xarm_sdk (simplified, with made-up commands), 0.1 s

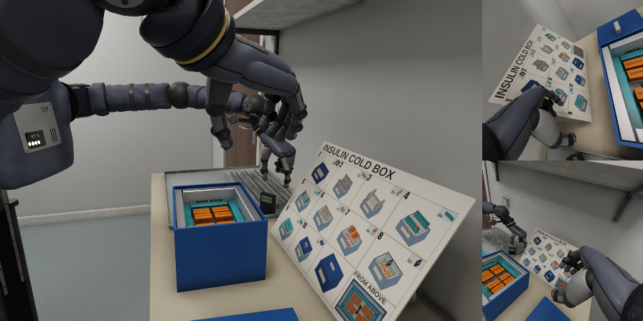R 685 -309 370, -5 47 -88, 78 57 26, 44, tips 15 17 124, 21 76 125, 4 76 125, -13 76 121, -27 79 109. L 720 121 157, 0 -1 -100, -77 64 -1, 41, tips 15 -8 124, 15 -85 125, 6 -44 74, -10 -40 66, -22 -40 59. Base. Camera 723 -671 435, -12 95 -27, 99 13 2
right.set_servo_cartesian([685.0, -309.4, 369.6, 163.6, -23.0, 132.7])
right.set_gripper_position(387)
right.move_thumb(14.7, 17.2, 124.2)
right.move_index(21.2, 75.7, 124.8)
right.move_middle(3.9, 76.2, 124.9)
right.move_ring(-12.5, 76.4, 121.3)
right.move_little(-27.4, 78.7, 109.2)
left.set_servo_cartesian([719.8, 121.1, 156.9, -179.7, -0.2, -129.5])
left.set_gripper_position(365)
left.move_thumb(15.0, -8.2, 124.5)
left.move_index(15.1, -85.2, 125.3)
left.move_middle(6.4, -43.5, 73.9)
left.move_ring(-10.0, -39.8, 66.1)
left.move_little(-21.6, -39.5, 59.3)
base.move(0.0, 0.0, 0.0)

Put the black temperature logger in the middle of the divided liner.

right.set_servo_cartesian([684.8, -309.5, 369.8, 163.6, -23.0, 132.8])
right.set_gripper_position(384)
right.move_thumb(14.7, 17.6, 123.6)
right.move_middle(4.0, 75.6, 124.9)
right.move_ring(-12.5, 76.7, 121.2)
right.move_little(-27.3, 79.0, 109.2)
left.set_servo_cartesian([714.2, 168.2, 140.7, -179.7, -0.2, -124.5])
left.set_gripper_position(363)
left.move_thumb(15.0, -7.9, 124.4)
left.move_index(15.2, -85.4, 125.3)
left.move_middle(6.4, -43.5, 74.0)
left.move_ring(-10.1, -39.7, 66.1)
left.move_little(-21.0, -39.6, 58.9)
base.move(-0.1, 0.0, 0.0)
